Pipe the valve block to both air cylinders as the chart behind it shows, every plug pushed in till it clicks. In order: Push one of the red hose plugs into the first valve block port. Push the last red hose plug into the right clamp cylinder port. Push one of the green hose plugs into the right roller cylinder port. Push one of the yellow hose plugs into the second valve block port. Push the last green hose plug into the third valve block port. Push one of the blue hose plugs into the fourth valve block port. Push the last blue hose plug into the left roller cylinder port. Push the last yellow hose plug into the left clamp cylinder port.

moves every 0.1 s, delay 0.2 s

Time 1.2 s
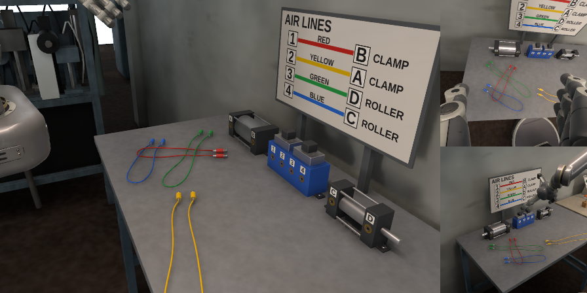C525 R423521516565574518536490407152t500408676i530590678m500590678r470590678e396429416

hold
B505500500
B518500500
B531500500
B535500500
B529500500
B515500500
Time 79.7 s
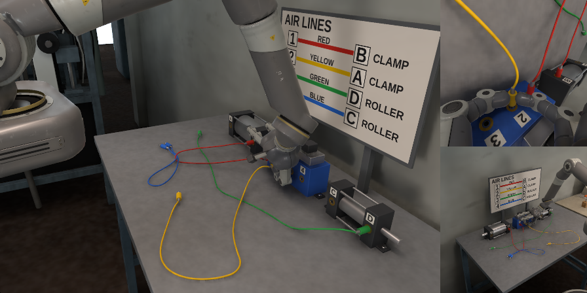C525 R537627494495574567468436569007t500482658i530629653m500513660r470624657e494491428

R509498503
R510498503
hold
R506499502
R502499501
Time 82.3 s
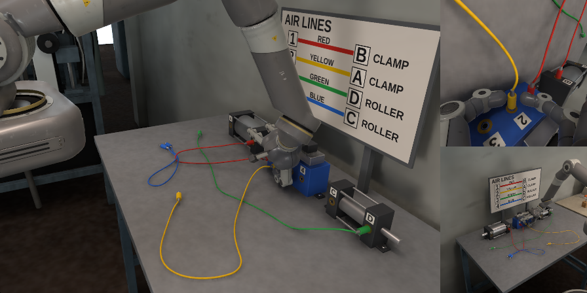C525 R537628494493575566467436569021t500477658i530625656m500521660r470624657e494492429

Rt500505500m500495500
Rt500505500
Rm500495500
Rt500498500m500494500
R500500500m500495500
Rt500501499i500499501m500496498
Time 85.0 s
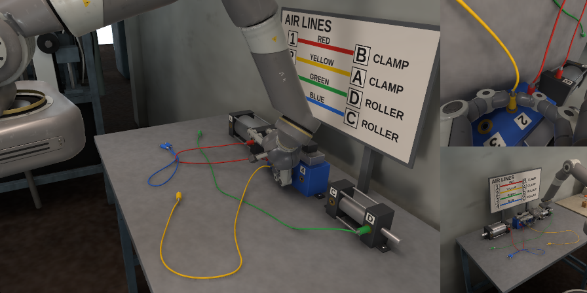C525 R537628494493575566468435569007t500482657i530625657m500513660r470611668e494492429

R506499503
R507499503
R508499504
R509499504
hold
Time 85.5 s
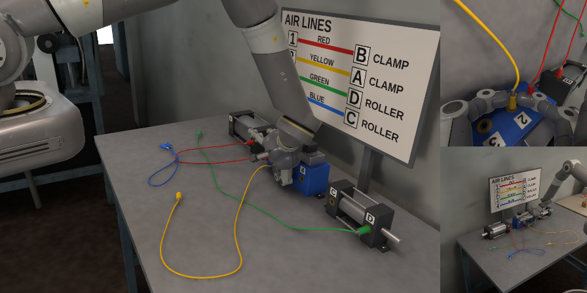C525 R537628495493575566468435569007t500482657i530625657m500513660r470611668e494493430

hold
R503499502i500503497r500504497
R500499501
R499500500r500504497
R499500500i500503497r500504497
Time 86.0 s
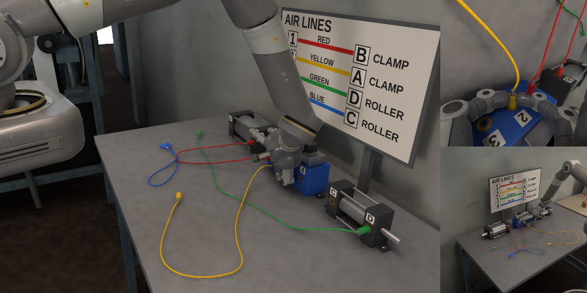C525 R538628495493575566467435569007t500482657i530625657m500513659r470612668e494493430

Rr500504497
R499500500r500504497
hold
hold
R500500501t500506497i500501499m500490495r500501499
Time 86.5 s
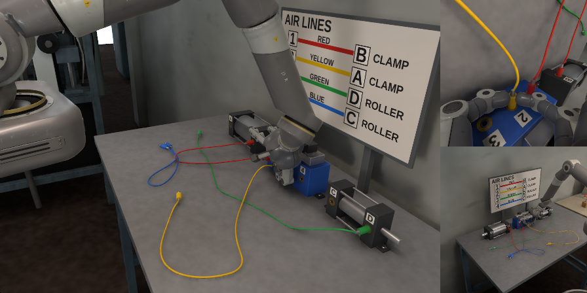C525 R538628495493575566468435569007t500482657i530626655m500513659r470617664e494493430

R501500501t500501500i500501500m500499500r500499501
R502500501t500498500m500501500
R502500502t500497500m500502500
Rt500496500m500503500
R500500500t500492500i500499501m500509500r500502498
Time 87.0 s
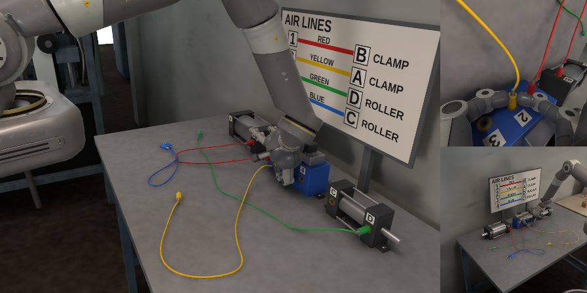C525 R538628495493575566467435569010t500481658i530627655m500514660r470617664e494493430

R496497496t500489501m500511500r500505496
R493493492t500493500m500508500r500506494
R487490491500499499500t500498500i500499501r500506495
R479488494499497498500i500499501
R470488505497494495500r500503498
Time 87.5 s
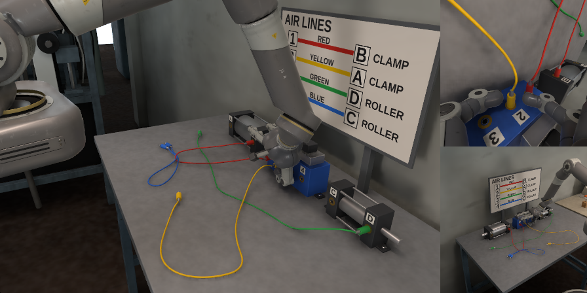C525 R536626493493575566467436569030t500471658i530626656m500525660r470621660e493491429

R462490517496490493500
R457492528495487490500
R458494535495485489500e478481526
R460496537494483489500r500502498e477486529
R464498537493482489500
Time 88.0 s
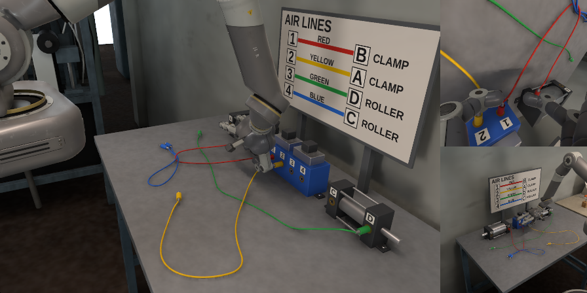C525 R517621501493579560447445565030t500472658i530625657m500525660r470623659e486479434

R468498538494482489500
R470498538494482489500
R472498538494482490500r500503497
R473499539494482491500
R474500540494482491500
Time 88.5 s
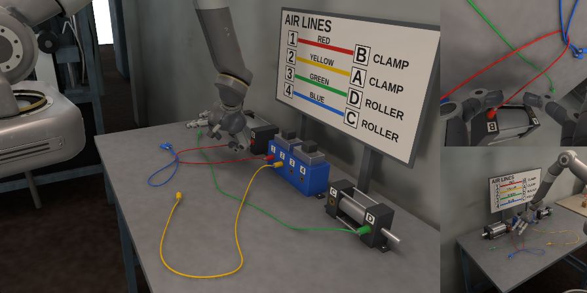C525 R499620521492587548418466547030t500472658i530625657m500525660r470623659e472473452

R475500541494481491500
R475501543494481492500
R476502546494481493500
R478503550495481493500
R480504552495482494500
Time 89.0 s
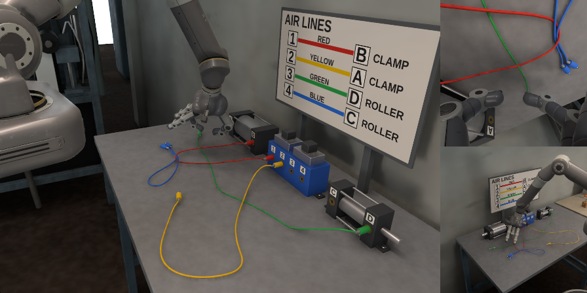C525 R484620544491593535403484516030t500472658i530625657m500525660r470622659e451477472

R484506548496485495500
R489508542497489496500
R495510533499494498500
R499512524
R501512513
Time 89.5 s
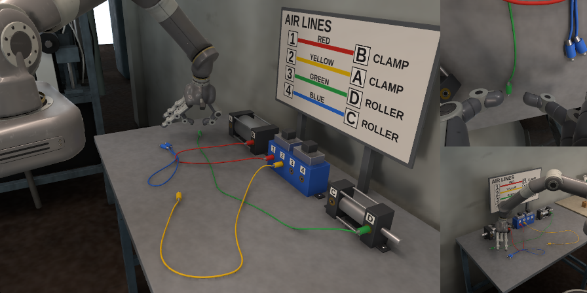C525 R476624569491597524401493488030t500472658i530625657m500525660r470622659e437495487

R501510506
R501506502
hold
hold
hold
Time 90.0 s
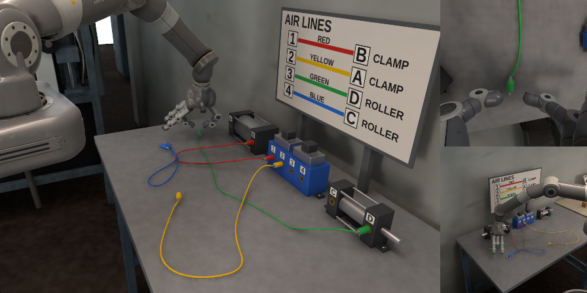C525 R476629575491596525401494488030t500472658i530625657m500525660r470622659e437506490

R500505500m500499500r500502498
R501510500t500502499i500498501m500496498r500501499
R501513500t500501500i500499500m500499500r500502498
R501513501t500502499i500499500m500497499r500502498e506511500
R501512501t500501500i500502499m500501501r500505496
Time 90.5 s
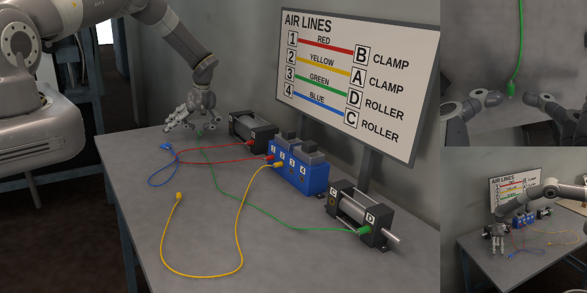C525 R476632575491596525401493488027t500472658i530623658m500523659r470621660e437508490

R501510500
R501507500r500503497
R500505500
hold
hold
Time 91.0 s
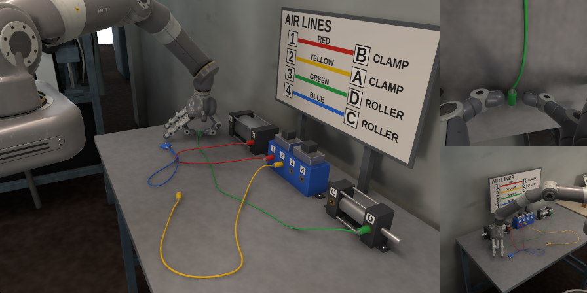C525 R476637575491596525401493488027t500473658i530625657m500524660r470625657e439513490

hold
Rt500505500m500495500
hold
Rm500495500
Rt500503500m500495500
Rt500503500m500495500
Rt500503500m500495500
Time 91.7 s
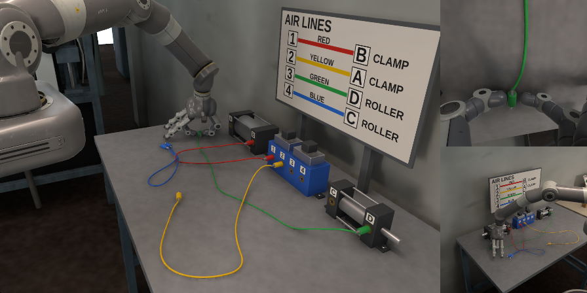C525 R476638575491596525401494488018t500478657i530625657m500519660r470624657e439513490

Rt500504500m500495500
Rt500504500m500495500
Rt500501499m500497498
Rt500505496i500497503m500490493r500495505
R500500500t500509494i500493506m500483489r500493506
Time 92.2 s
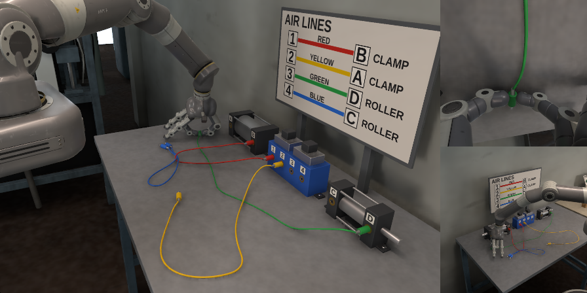C525 R476637575491596525401494488009t500481658i530625657m500514661r470624657e439513490

Rt500511493i500492506m500482489r500493506
Rt500512494i500492506m500482490r500492506
Ri500492506r500492506
Ri500492506r500492506
R501500500i500492505m500481489r500492505
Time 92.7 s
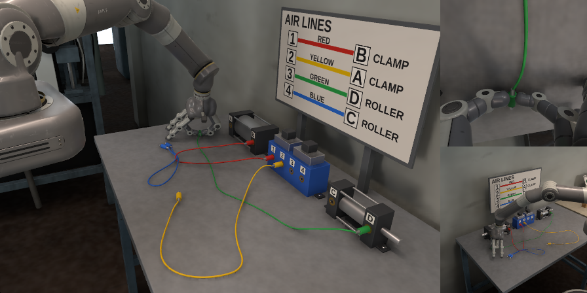C525 R476637575491596525401494488007t500482657i530617663m500512659r470617664e439513490

R501500500500500499500i500492505r500492505
Ri500492505r500494504
Ri500492505r500493504
Ri500511492r500510493
R501502500
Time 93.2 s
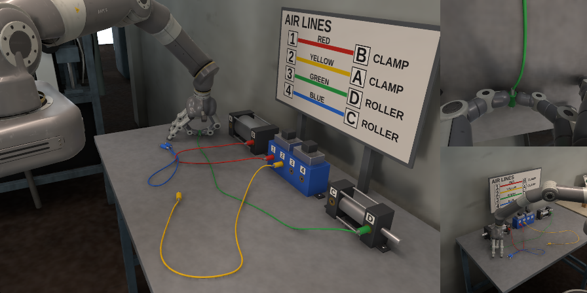C525 R476637575490596525401493488007t500482658i530613666m500512660r470605672e439513490

Ri500511491
Ri500507493r500511492
Ri500505495r500511491
Ri500503497r500509492
Rr500506494
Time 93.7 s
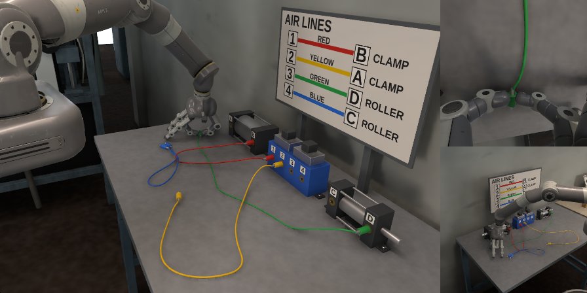C525 R476637575491596525401494488007t500482658i530624658m500512660r470616664e439513490

hold
hold
hold
R500492498
R501485495
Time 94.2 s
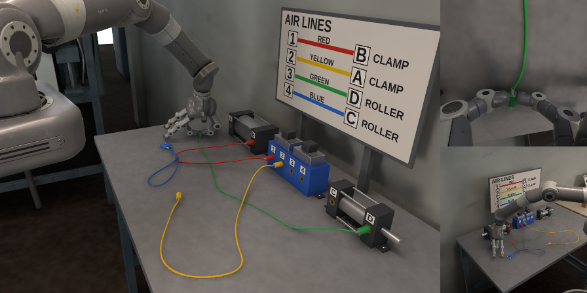C525 R476637575491596525401494488007t500482658i530627655m500512660r470626655e439513490

R503482485
R505483472
R509485459
R513488449
R516491445
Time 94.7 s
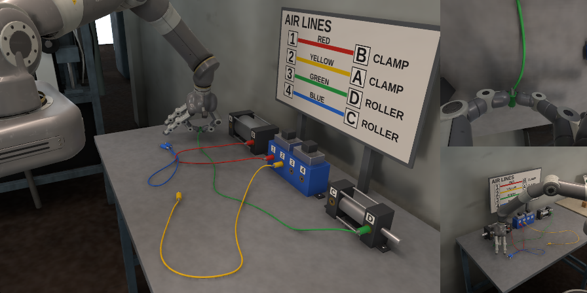C525 R478631568491596525401494488007t500482658i530627655m500512660r470626655e439502489

R518494445e523470477
R519496446500504502500
R521496448502509503500
R520497453504514504500
R519498458505518505500
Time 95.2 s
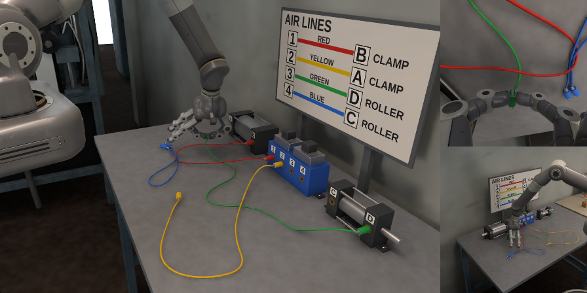C525 R487626539492596526401494490007t500482658i530627655m500512660r470626655e449483477

R518499462505519506500
R518499465506519507500
R518499467506519508500
R518499469506519508500e532498460
R517499471506518509500e531501459
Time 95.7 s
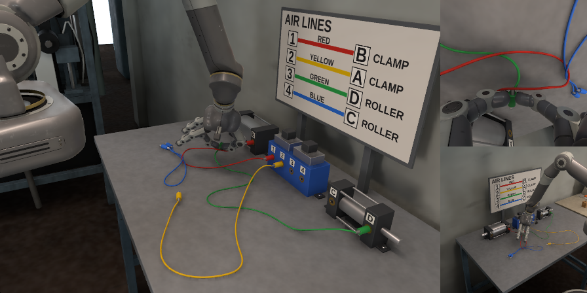C525 R497625517493592538404484522007t500482658i530627655m500512660r470626655e467474458

R518499471507518509500e527503461
R520500471507518509500e523505464
R520500472507518510500e521506465
R522500472507517511500e519508467
R523501472507517511500e518510467
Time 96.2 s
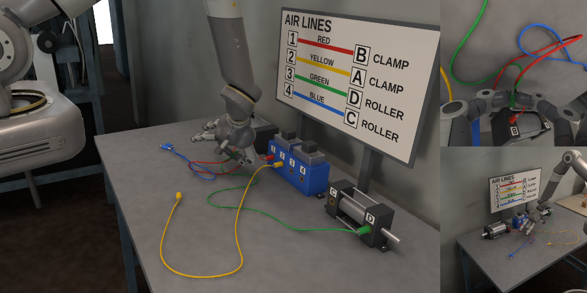C525 R507624501495586551421465551007t500482658i530627655m500512660r470626655e482475437

R526502471507517511500
R529502471507516511500
R531502474506514511500
R531503479505511509500
R528505486503507506500
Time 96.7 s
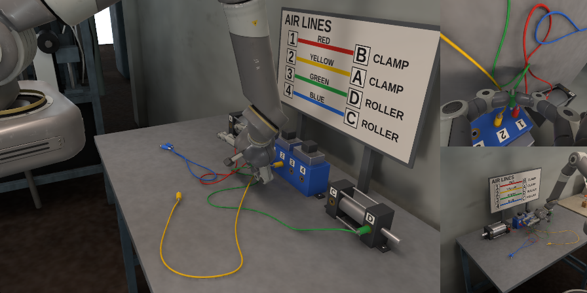C525 R521625486496578563451444566007t500482658i530627655m500512660r470626655e492480420

R524506493502504503500
R518505499
R512504502
R506502502
hold
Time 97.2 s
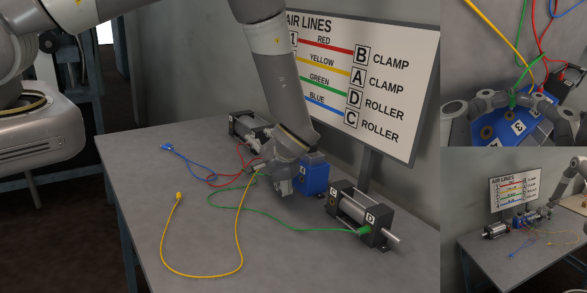C525 R535627479496574568466436568007t500482658i530627655m500512660r470626655e496488415

hold
hold
R503500502
R506500504499499501500
R507500505499499502500
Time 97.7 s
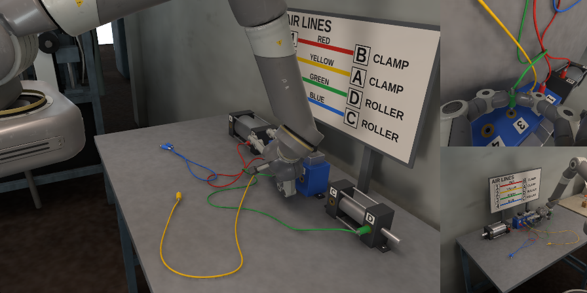C525 R537628480496574567465436568007t500482658i530627655m500512660r470626655e496489416

R507500505499499502500
R507500503
R507500503
R506500503
R506500503
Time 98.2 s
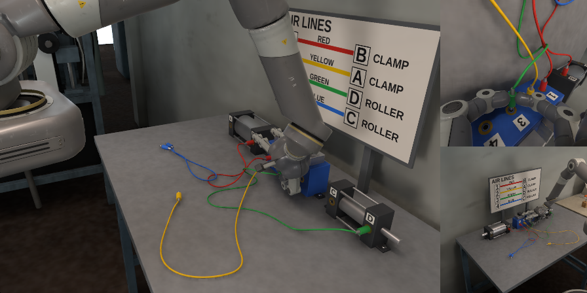C525 R541628482494575566466436569007t500482658i530627655m500512660r470626655e497492419

R508499503
R509499503
R509499504
R511498504
hold
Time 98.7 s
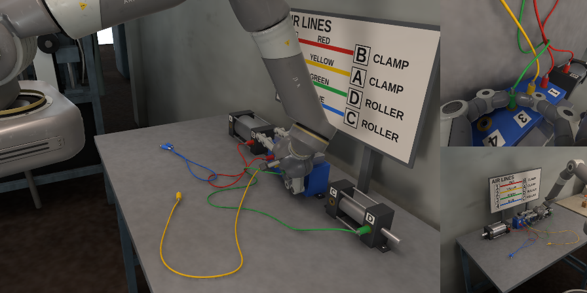C525 R543628483493575566466436569006t500482658i530627655m500512660r470626655e497494420

hold
R503499501
R500500500
R499500500
R498500499
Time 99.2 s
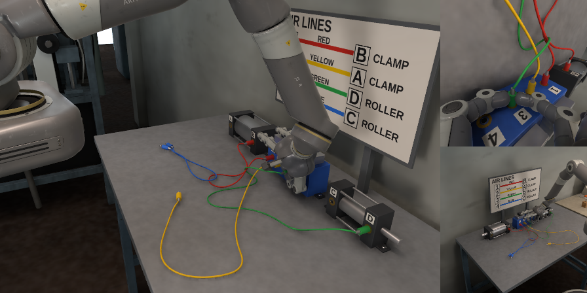C525 R544628484493575566466436569007t500482658i530627655m500512660r470626655e497494421

hold
hold
R500500500t500509495m500486492r500500501
R502500501t500503499m500495498
R503500502t500499500m500501500r500499500
Rt500498500m500502500r500499500
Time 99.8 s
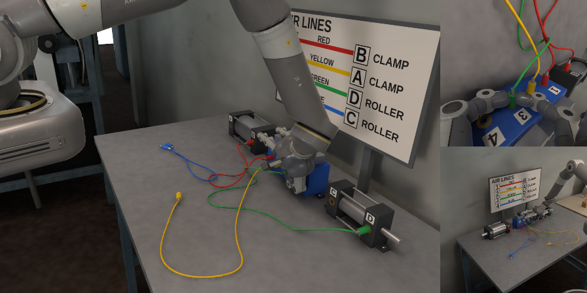C525 R544628484493575566466436569007t500482658i530627655m500512660r470627655e497494420

Rt500496500m500503500
R499500500t500495500m500504500r500501499
R496497496t500487501i500499501m500515500r500498502
R493494493t500482502m500521501r500500501
R487489493500499499500t500484505i500498502m500520505
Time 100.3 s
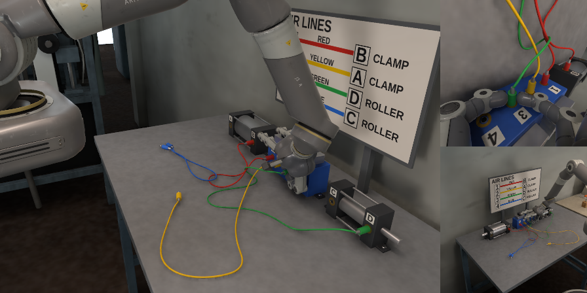C525 R544627484494575566466436569015t500477658i530627655m500516660r470625655e497494420

R480485496499496497500t500490503m500512505
R472485509497490493500t500496502r500499501
R465487523495484490500e484475519
R461490531493478488500e481477527
R459492533493475486500e478479534
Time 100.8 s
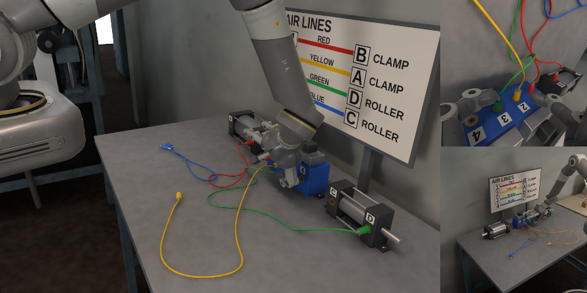C525 R534621484493577564454441566054t500461661i530625657m500538665r470625656e493484420

R460494532493473486500e476482536
R462495530493473487500
R464496529494472489500t500500501
R464496527494472490500
R465497525494472490500t500499501
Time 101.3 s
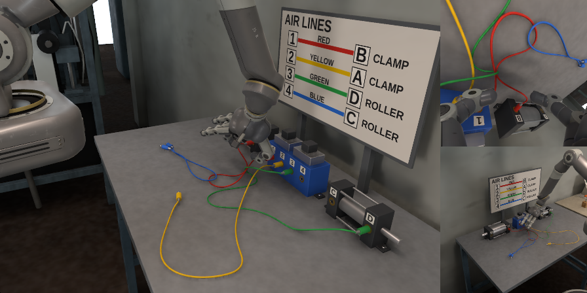C525 R512617501486586549415465539054t500461662i530625657m500538665r470625657e481473437

R465497525495471491500
R465497524495471492500
R464498523496471494500
R462499523496470495500
R462499522496470496500e477503523
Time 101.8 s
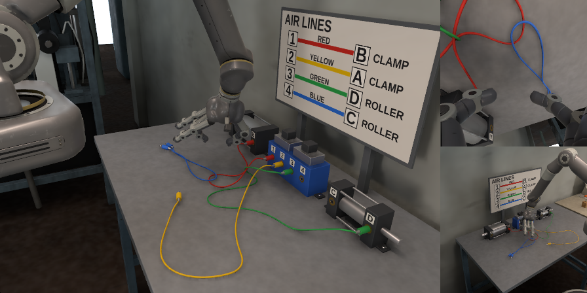C525 R492616514480593531402483488055t500460663i530625657m500538665r470625657e466470455

R460499522497470497500
R457500522498470498500
R453501522498470499500
R451502523498471500500
R453504520499475501500e474510521
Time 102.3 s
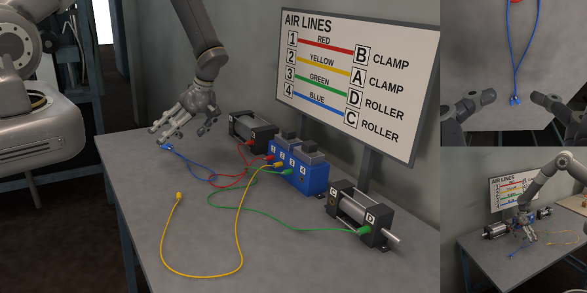C525 R469616526473596512424487436055t500460663i530625657m500538665r470625657e453471467

R458505515499481501500e476509518
R466507509500490501500e483506512
R475510505500497501500
R485511502
R494509501
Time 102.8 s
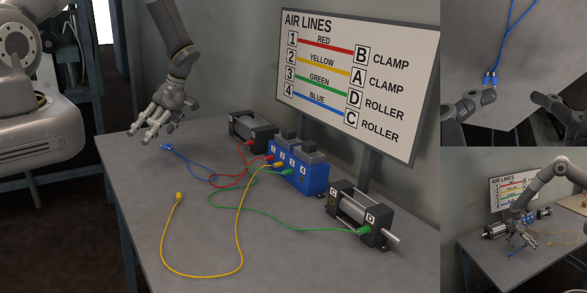C525 R447619534470595500451485414055t500460663i530625657m500538665r470625657e441476477

R498506500
hold
hold
hold
R499501502t500495508m500508512
R499503504t500491512m500509512
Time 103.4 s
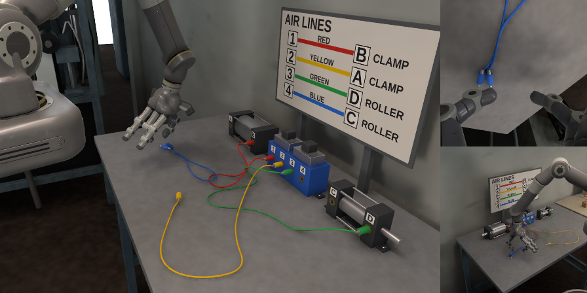C525 R444622534470595500451484414055t500460663i530625657m500538665r470625657e439478479

R499504505m500508510
R499504505
R500507503
R500510501
R500510500t500501500
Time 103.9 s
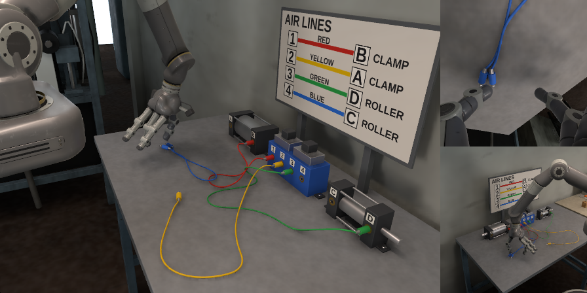C525 R443625537470595500451484414076t500450676i530625657m500548678r470625657e439481481

R500508500t500501500
R501506501t500500501
R503504504t500499500
R505504508
R506504510
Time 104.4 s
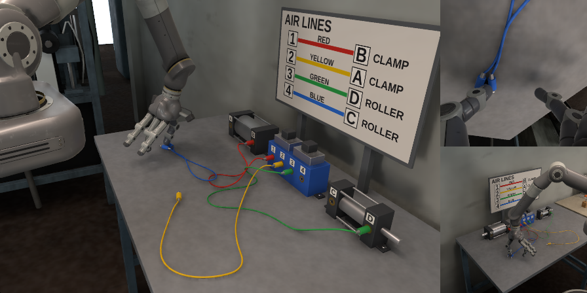C525 R443629537470595500451484414075t500450676i530625657m500548678r470625657e440484482

R507503511
R508501513
R507499512t500501500
R506500510
R505500508
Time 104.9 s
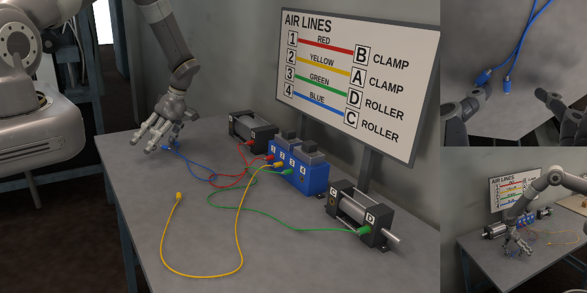C525 R447630543470595500451484414076t500449676i530625657m500548678r470625657e440490484

R503500506
hold
hold
hold
R500500497t500507492m500492490
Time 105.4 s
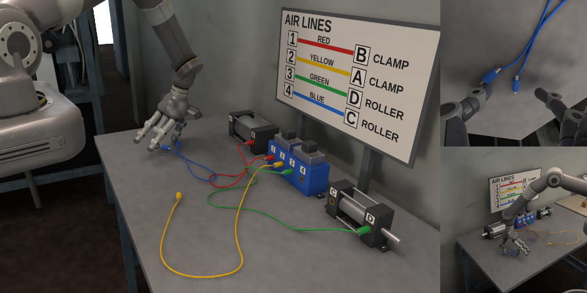C525 R449630546470595500451484414075t500450676i530625657m500548678r470625657e441493485

R500501495500499499500t500511486m500488484
R501502495501497499500t500512483m500488483
R500504495502495500500t500511488m500489490
R500506495502493499500m500489496
R500507497502491499500m500494499e495503503
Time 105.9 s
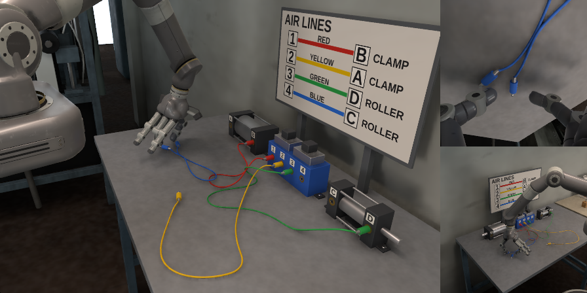C525 R449631545471596500454486412049t500462662i530625657m500535662r470625657e441492485

R499509499503489499500t500502500m500495500
R499510499503489498500t500503501m500497500
R501508499503490498500t500505501
R500506500503492499500t500500501i500499501m500496499r500499501
R500505500502494499500t500501499i500495504m500493498r500496503
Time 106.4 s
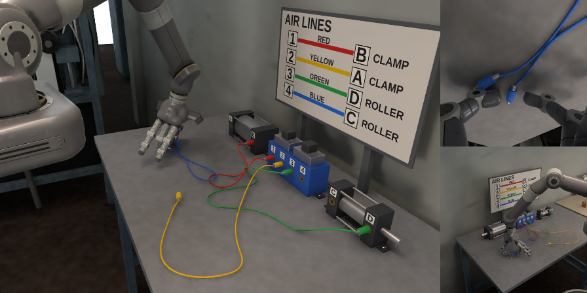C525 R449636543473596499471491405033t500469658i530625657m500525660r470625657e440494486

R500504500501496499500t500500501i500500501m500499500r500499500e496503503
R500502500501498500500t500504499i500498502m500497499r500498502e495501502
R499500500500499500500t500503500i500503498m500504501r500503498e498501501
R500500499t500503500m500503501e500501500
hold
